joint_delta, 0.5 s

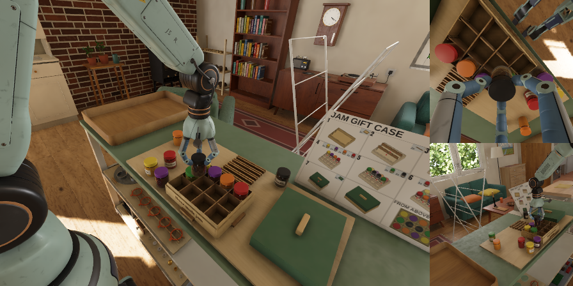R joints 3 9 120 1 44 -109, 384 -19 161, -1 1 -100, -26 97 1, 40, tips 0 -28 146, 25 14 146, -24 14 146. Torso joints 283. Base. Camera 60 -373 533, 62 56 -55, 68 -73 4

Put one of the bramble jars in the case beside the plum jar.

R521512494496492482485t500518493i478486489m522487489
